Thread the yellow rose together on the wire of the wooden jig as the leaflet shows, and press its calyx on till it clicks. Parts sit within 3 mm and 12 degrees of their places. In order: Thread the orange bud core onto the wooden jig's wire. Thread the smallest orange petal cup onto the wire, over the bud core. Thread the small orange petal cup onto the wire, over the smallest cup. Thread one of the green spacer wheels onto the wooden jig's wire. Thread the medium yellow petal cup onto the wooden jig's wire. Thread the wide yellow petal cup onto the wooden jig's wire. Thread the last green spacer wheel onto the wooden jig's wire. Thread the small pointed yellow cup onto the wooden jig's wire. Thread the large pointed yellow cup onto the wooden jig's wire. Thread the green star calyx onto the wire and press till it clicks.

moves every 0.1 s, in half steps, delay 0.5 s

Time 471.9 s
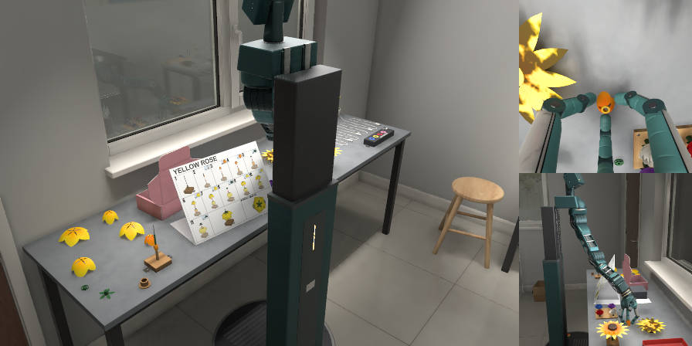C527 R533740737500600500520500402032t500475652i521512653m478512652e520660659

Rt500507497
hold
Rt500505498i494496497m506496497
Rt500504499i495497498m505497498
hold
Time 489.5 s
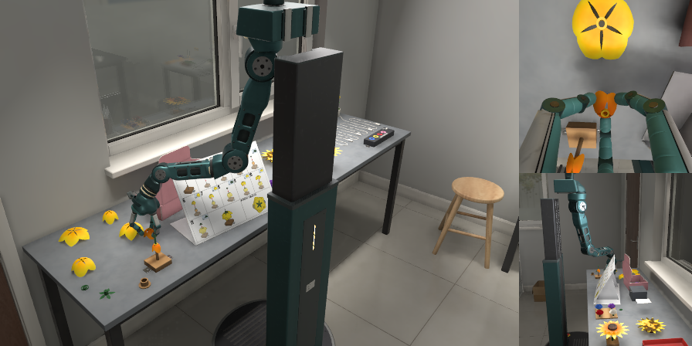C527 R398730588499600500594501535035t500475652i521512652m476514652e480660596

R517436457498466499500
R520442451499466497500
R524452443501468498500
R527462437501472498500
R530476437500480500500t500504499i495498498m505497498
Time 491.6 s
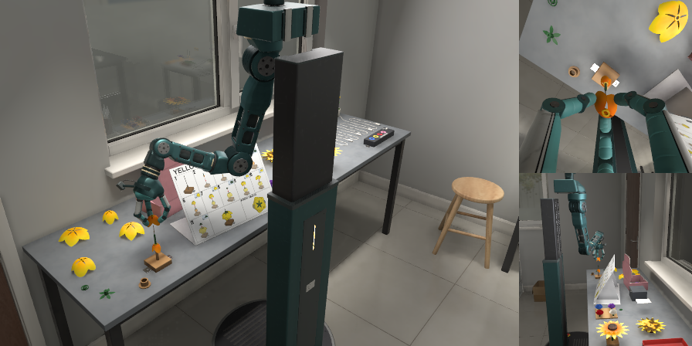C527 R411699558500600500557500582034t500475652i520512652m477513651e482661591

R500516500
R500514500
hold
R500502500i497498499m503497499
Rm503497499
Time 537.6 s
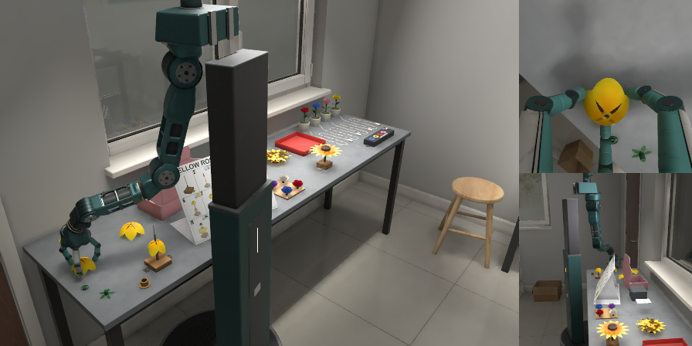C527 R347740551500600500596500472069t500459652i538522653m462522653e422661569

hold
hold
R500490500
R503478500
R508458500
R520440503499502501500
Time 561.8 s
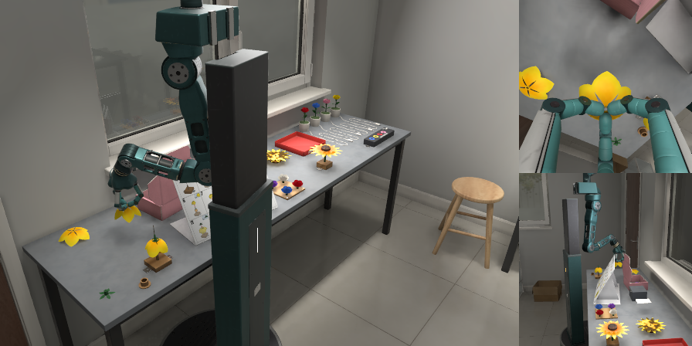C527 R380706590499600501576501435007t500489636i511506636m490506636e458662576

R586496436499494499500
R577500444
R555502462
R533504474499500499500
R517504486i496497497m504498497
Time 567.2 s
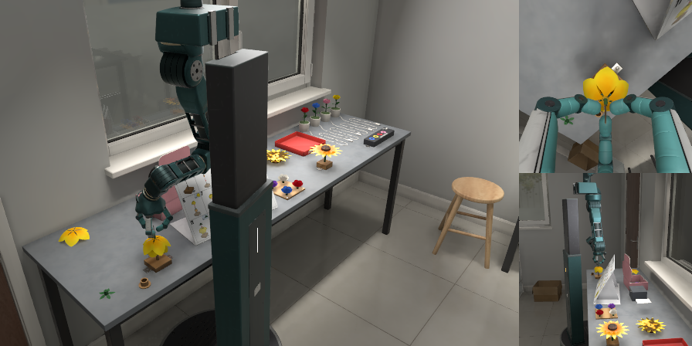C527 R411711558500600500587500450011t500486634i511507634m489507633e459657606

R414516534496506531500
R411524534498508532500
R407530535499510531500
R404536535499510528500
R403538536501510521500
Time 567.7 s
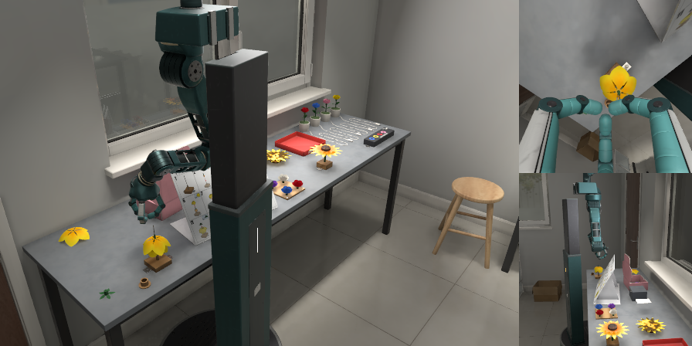C527 R403701561491600497586506449013t500485637i513507636m487507636e464656604

R403538539502510514500
R401538541503512506500
R401538544501512499500
R402538545502512490500
R404538546502510482500
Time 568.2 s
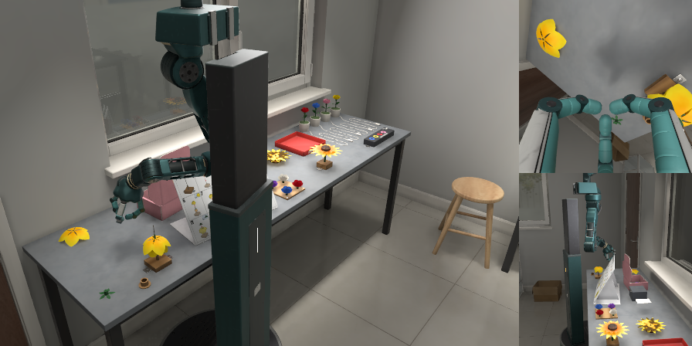C527 R380707569466594496578526443014t500485637i513508636m487508636e471657592

R407538547501508475500
R411538548500508470500
R415538550498508469500
R416536548497506470500
R426532544497504473500
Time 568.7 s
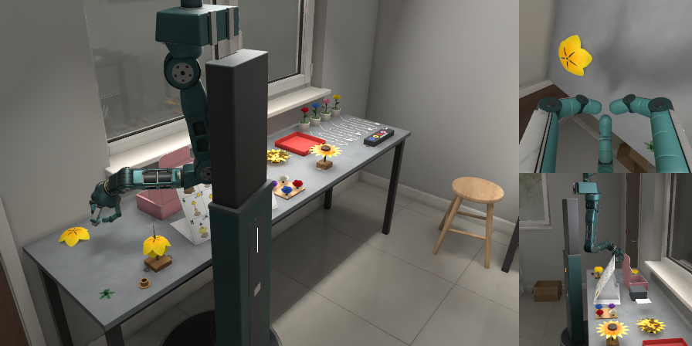C527 R355716580463593501571529436014t500485637i513508636m487508636e454663579

R437526538498502477500
R457520527499500484500
R475512515
R493508507
R497502503
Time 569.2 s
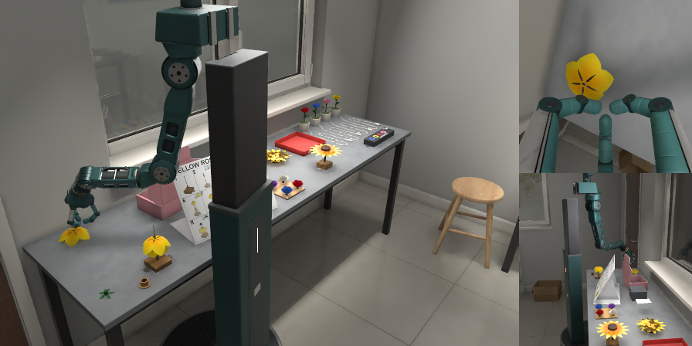C527 R333727592488599501572510431014t500485637i513508636m487508636e417660578

R499500501500500500500
hold
hold
R500510497
R502520496
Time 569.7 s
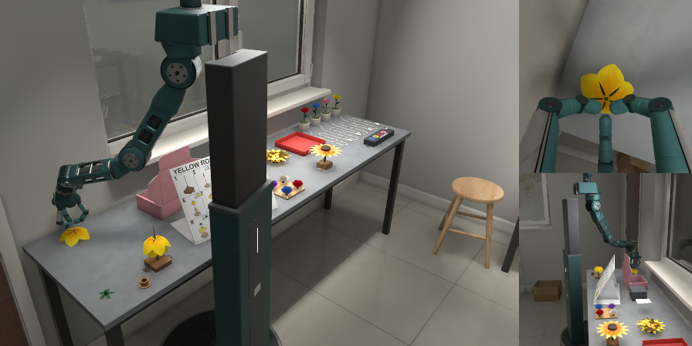C527 R323731599500600500572500430014t500485637i513508636m487508636e397651581

R502530496
R500536497
R499532499
R500522500
R500510500
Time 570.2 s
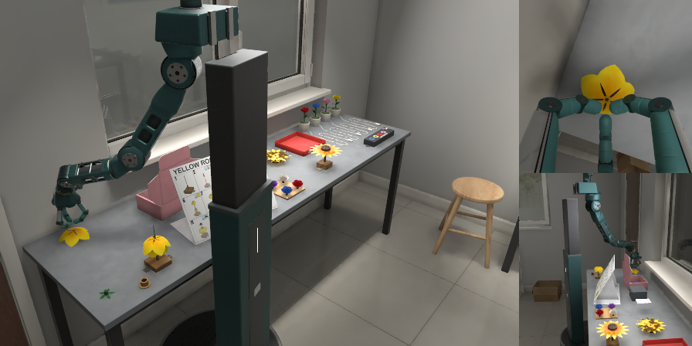C527 R323732599500600500572500430014t500485637i513508636m487508636e397650581

hold
hold
Rt500503500i498499500m502499500
Rt500505500i496498500m504498500
Rt500505500
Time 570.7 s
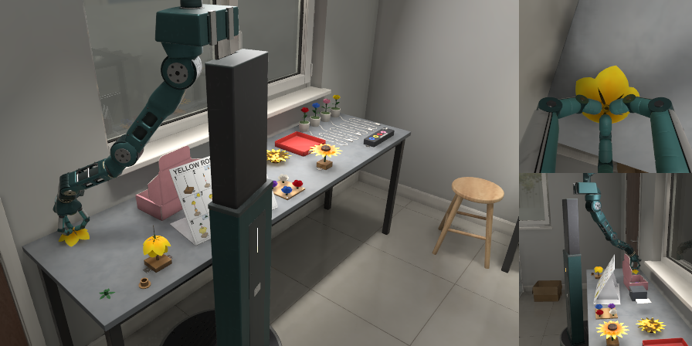C527 R323739598500600500572500430014t500485637i513508636m487508636e391646581

Rt500504500i501500500m504498500
Rt500504500m500500499
Rt500501499i497498498m502499498
Rt500502497i494497497m505497496
Rt500502497i493496496m507496496
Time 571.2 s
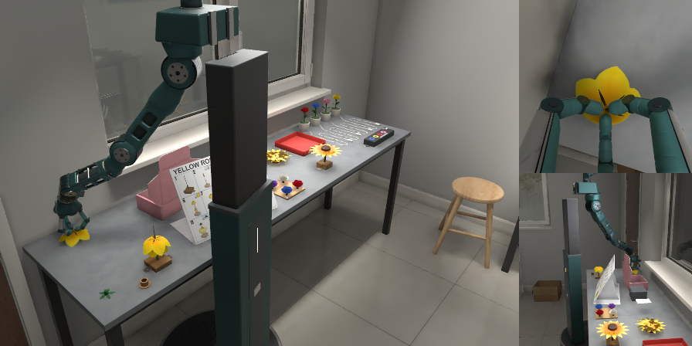C527 R323740598500600500572500430009t500488636i512507636m488507636e391646581

Rm506497497
hold
Rm506497496
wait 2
R501492501
R503480500i494497496
R510458496i494497496
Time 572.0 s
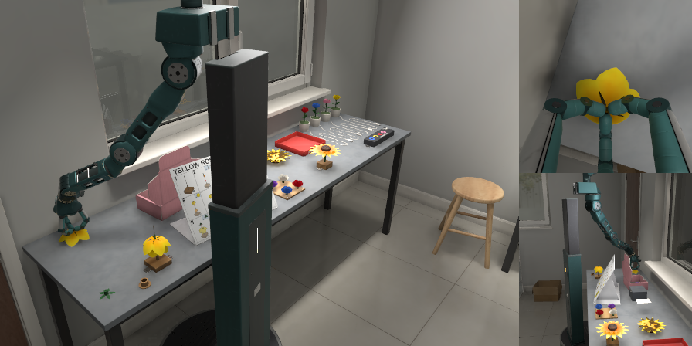C527 R323739598500600500572500430007t500491636i512507636m489507636e391646581

R522440488
R543430479500498500500
R562428472500496500500
R578432466500494500500
R585436462500492497500
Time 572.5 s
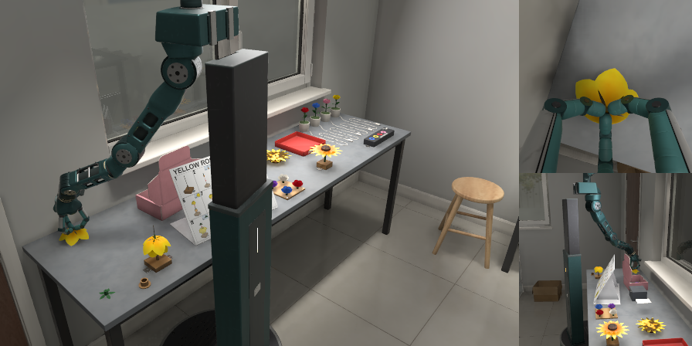C527 R323738598500600500572500430007t500491636i511506636m489506636e393648581

R589440460500492497500
R590444459499490499500
R595446458499490499500
R595448458500490497500
R595452458500490497500
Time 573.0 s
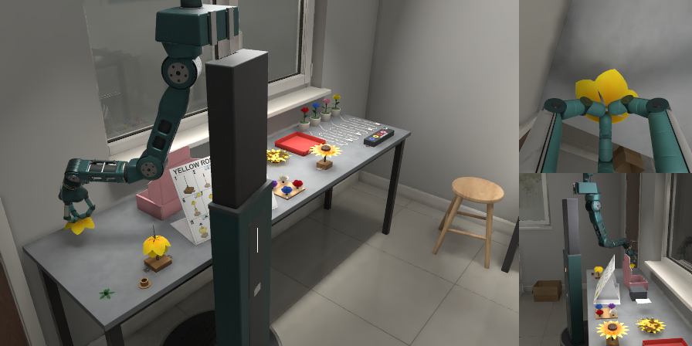C527 R334721593499600500573501432007t500491636i511506636m489506636e414659578

R596454456499490499500
R598456455499490499500
R598460455499490499500
R599466454500490497500
R601472452500492497500
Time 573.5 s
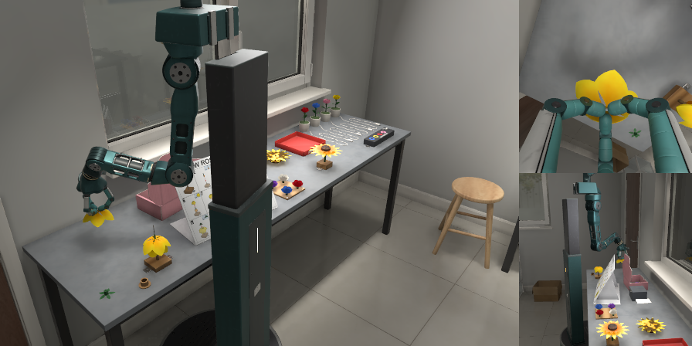C527 R358706582499600500579501438007t500491636i511506636m489506636e436663576

R602480451499494499500
R602490451499496499500
R593502456499496499500
R579510462
R553514475
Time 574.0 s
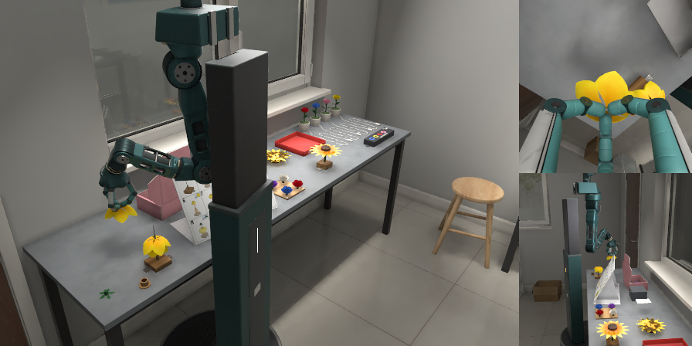C527 R383696571500600500584501446007t500491636i511506636m489506636e455662582

R529516484t500502499i493497496
R512514492
R506508495
Ri494498496m505496497
hold
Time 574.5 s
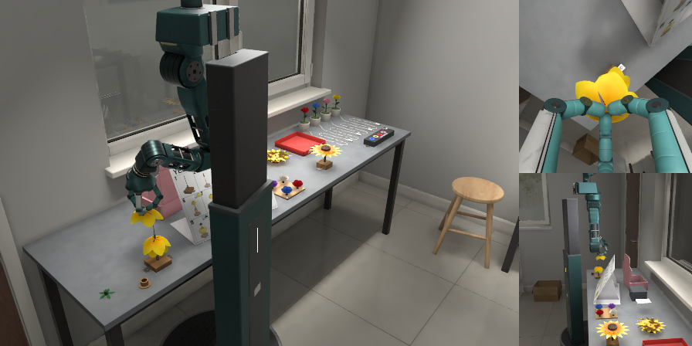C527 R407693560499600500586501449007t500491636i511506636m489506636e460659600

hold
R500512500
R501526501
R501538501
R501542501i494498496m505496496
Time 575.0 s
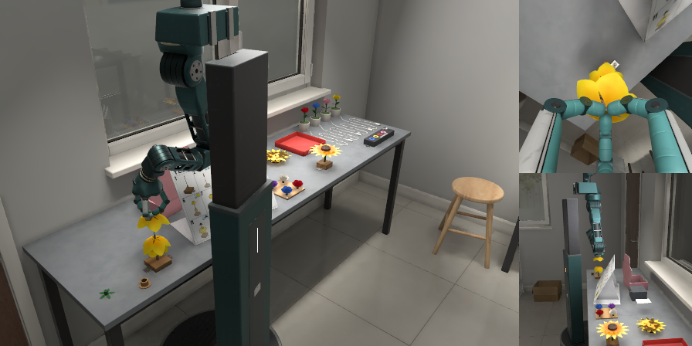C527 R411696558500600500586500449006t500490636i510506636m489506636e458658603

R501536501500498500500
R500528500
R500520500i495498496m505496496
R500516500i495498496m505496496
R500510500i495498496m505495496
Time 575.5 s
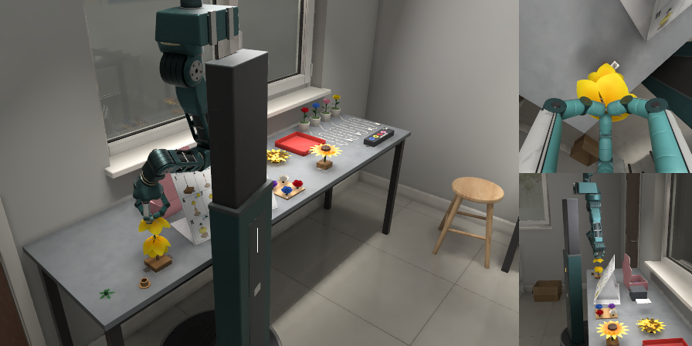C527 R411700558500600500586500449006t500490636i510506636m489506637e458657604

Ri495498496m505495496
Ri495498496m505495496
Ri495498496m505495496
R500500500i495498496m505495496
R500508500i495498496m505495496
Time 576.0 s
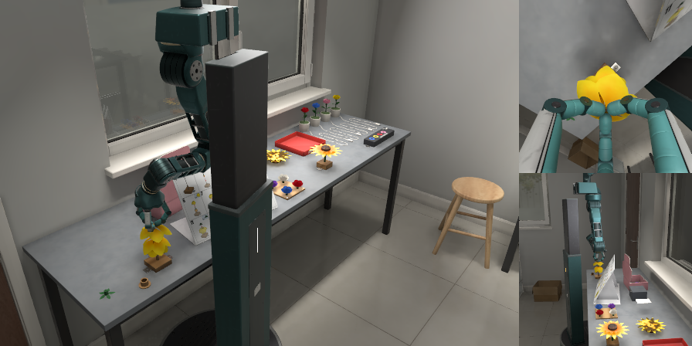C527 R411707558500600500587500450006t500490636i510506636m489506636e459657606

R500516500501502501500i495498496m505495496
R500526500t500503498m505495496
R499532499m504495496
R500534500m504495496
R500528500i495498497m504495497
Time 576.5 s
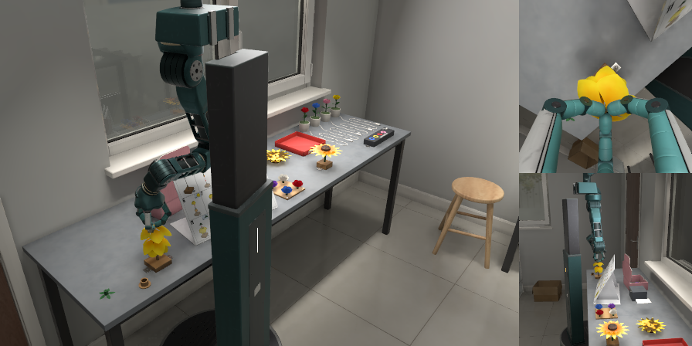C527 R411708558500600500587500450006t500490636i510506636m490506636e459657606

R500522500i495498497m504495497
R500518500t500502499i496498498m503496498
Rt500501499i499499499m501499499
R500504500t500499500i501500500m499500500
Rt500498500i501501500m499501500
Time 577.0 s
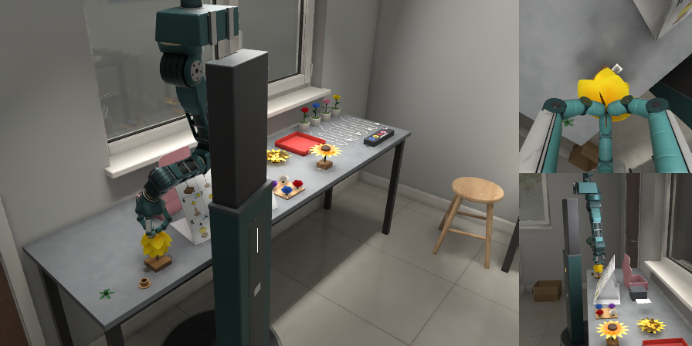C527 R411715558500600501586501449006t500490636i511506636m490506636e459657606

Rt500497500i502501500m498501500
Rt500493500i505503500m495503500
Rt500493500i505503500m494503500
hold
hold
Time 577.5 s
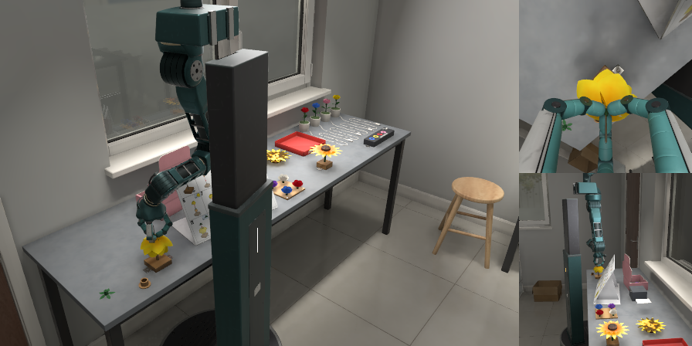C527 R411718558500600501586501449006t500490636i511506636m490506636e459657606

Rt500499500
hold
hold
R500488500t500496500i504502500m497502500
R500474500
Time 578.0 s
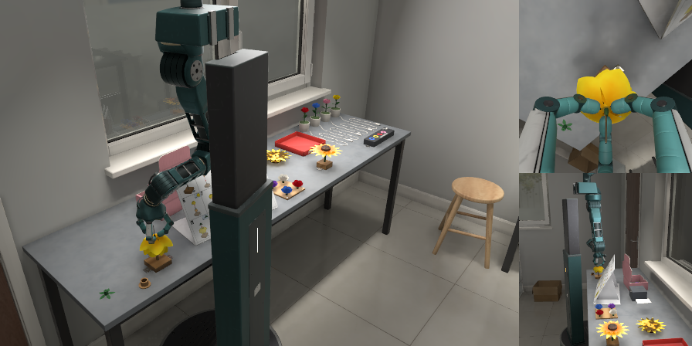C527 R411718558500600501586501449020t500482636i516509636m484509636e459657606

R499450501
R499434501
R497430497499500501500
R493440490497498506500
R481460477494494511500
R467480465491488514500
R455502452490482515500
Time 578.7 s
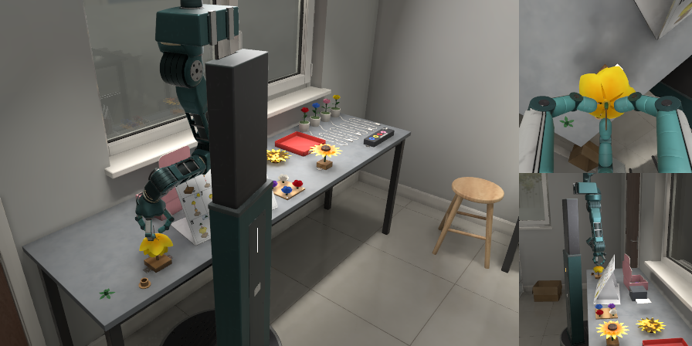C527 R411713558500600500586501449029t500477636i520511636m481511637e459657606

R448520445490476518500
R445534442491470520500
R448542442492466518500
R451550445497464511500
R454556448501462507500
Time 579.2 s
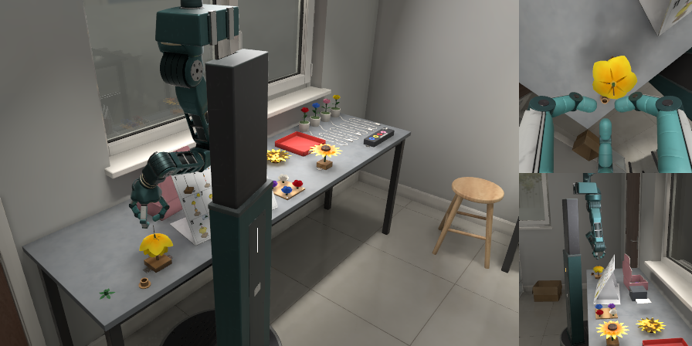C527 R407700554493600496588504453029t500477636i520512636m480511637e457658604

R453560450507462502500
R456564450510464496500
R456568450514468489500
R458570452517470486500
R460566455516476485500
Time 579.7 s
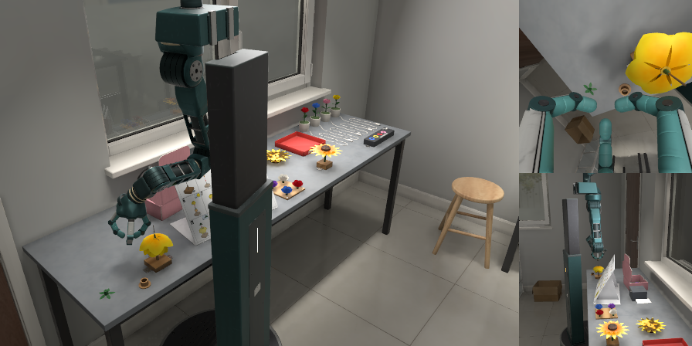C527 R394709539482597487596514477029t500477636i520512636m480511637e456660598

R466560461513484485500
R475542471509492489500
R484526482506498495500
R493512493503500497500
R497506497
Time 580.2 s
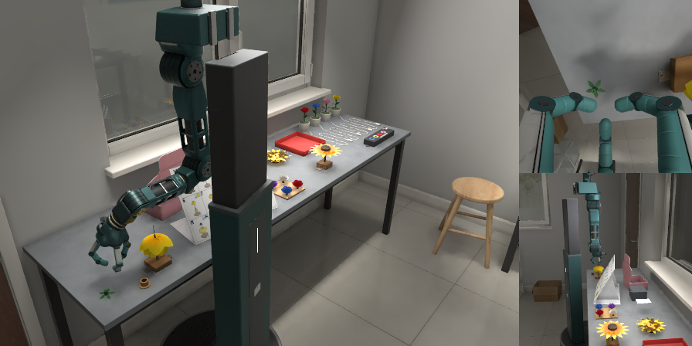C527 R382726527491599493599509508029t500477636i520512636m480511637e447663583

hold
hold
hold
R501510501499500501500
R501524501
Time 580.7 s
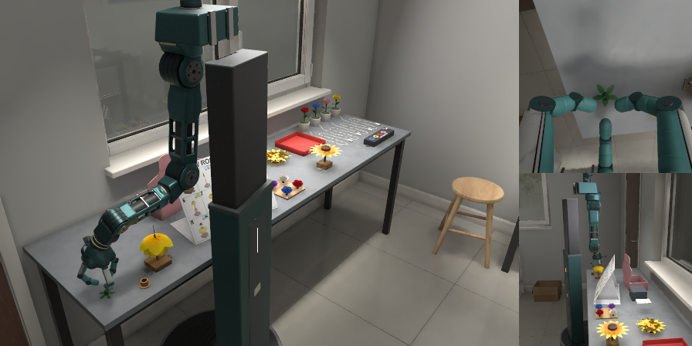C527 R377736520500600501599500516029t500477636i520512636m480511637e437663571

R501538501
R500542500
R500536500
R499526499
hold
R500504500
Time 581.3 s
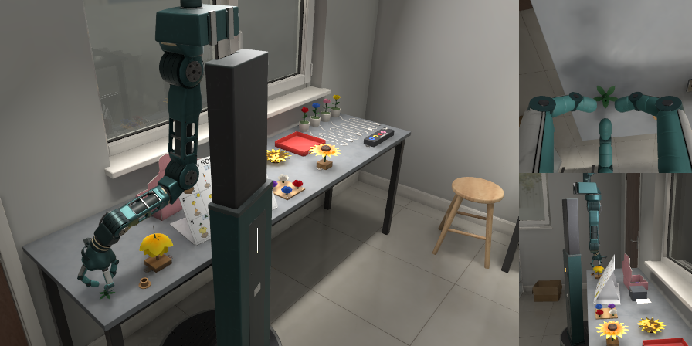C527 R377738520500600500599500516029t500477636i520512636m480511637e437663571

hold
Rt500506500i496498500m504497500
hold
Rt500505500i496498500m504497500
Rt500503500i496498500m505497500
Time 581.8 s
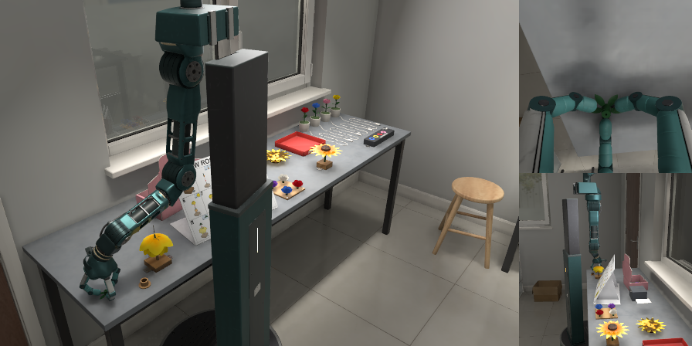C527 R377746520500600500599500516029t500477636i520512636m480511637e435663568

Rt500503500i496498500
Rt500503500i496498500m505497500
Rt500504500i496498500m505497500
Rt500504500i496498500m505497500
Rt500500499i498499499m502499498
Rt500503496i494497495m506497494
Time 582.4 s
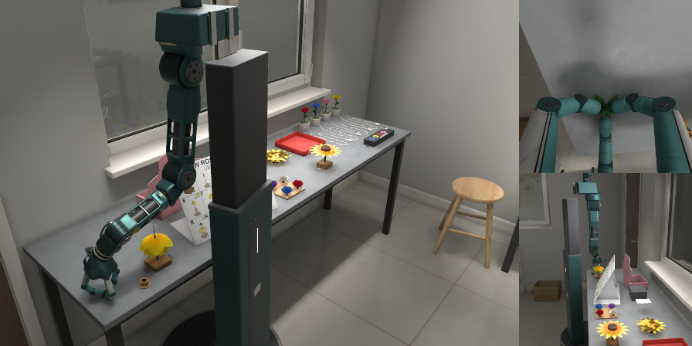C527 R377746520500600500599500516018t500484636i516509636m485508637e435663568

Rt500506495i491495492m509495492
Rt500507495i490494492m510495492
Rt500506496m509495493
Ri491495494
hold
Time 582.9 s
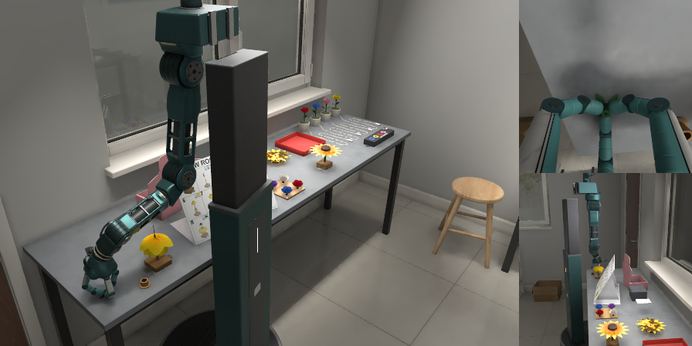C527 R377746520500600500599500516010t500487637i513507637m490506638e435663568

hold
R500490500
R501476501
R508454509500502500500
R515436516500506500500
R529420528500514500500
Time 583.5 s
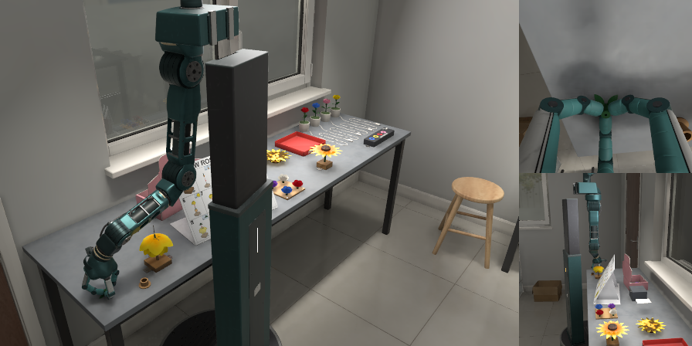C527 R377746520500600500599500516008t500487635i512507635m490506636e435663568

R540414537500522500500
R547416544500530500500
R548422545501534499500
R548428548501536499500
R548432548501536499500
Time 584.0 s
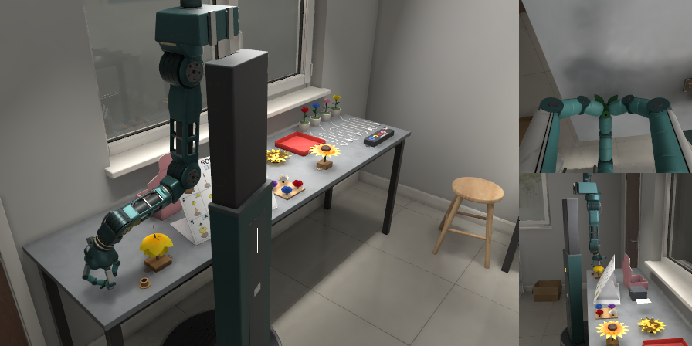C527 R379735522499600500599501513008t500487635i512507635m490506636e438663572

R552436553501536499500
R553442557501534499500
R559452566501532499500
R561464571501528499500
R557478570501520499500
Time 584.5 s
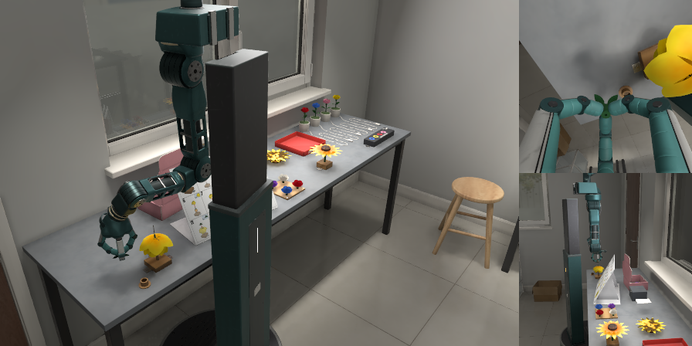C527 R391715534499600499599501486008t500487635i512507635m490506636e447663583

R548490562501514499500
R531502542
R518508522
R508508509
hold
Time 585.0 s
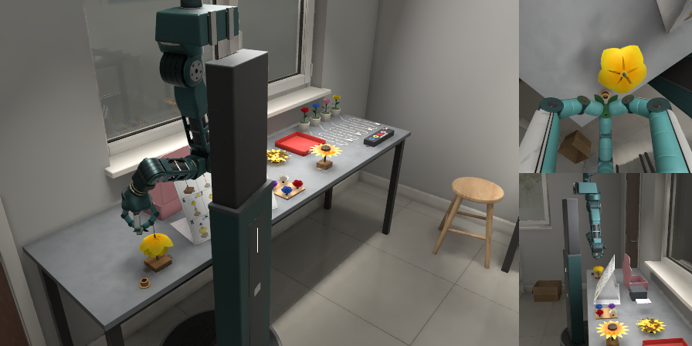C527 R405702550499600500592501460008t500487635i512507635m490506636e454661596

hold
hold
R500508500
R500514500
R500518500
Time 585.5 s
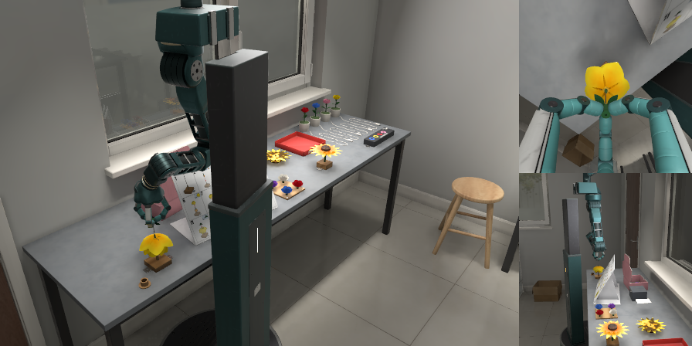C527 R411703558500600500590500456008t500487635i512507635m490506636e458657606

R500518500
R501520501
R500518500
R500516500
R500514500
R500510500
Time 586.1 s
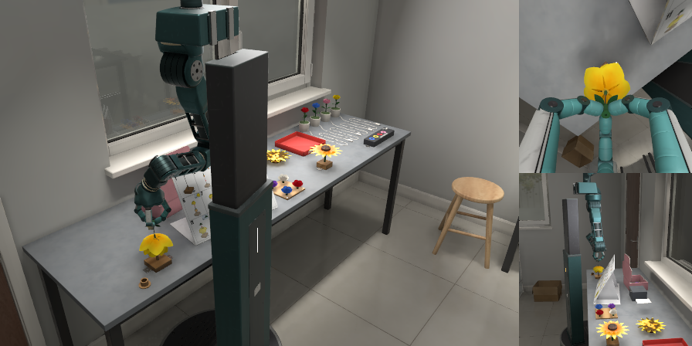C527 R411705557500600500590500456008t500487635i512507635m490506636e459657607

hold
hold
R500500500
R500502500t500507496i489493491m511493492
R500510500499502499500t500512492i483489485m517490485
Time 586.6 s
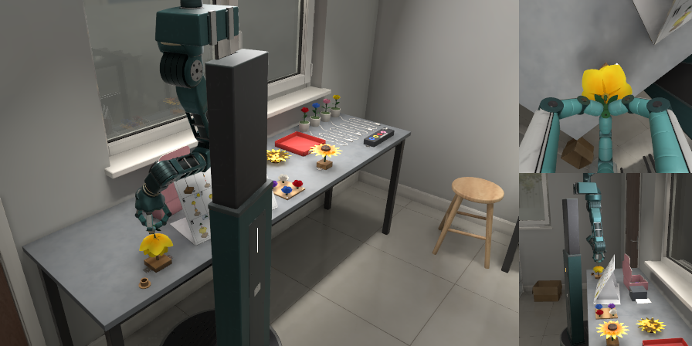C527 R411710558500600500590500456008t500487635i512507635m490506636e459656607

R500520500t500513491i482489483m518489483
R499528499i482489483m518489483
R500532500i482489483m518489483
R499528499499500501500i482489483m518489483
R500522500i482488483m518489483
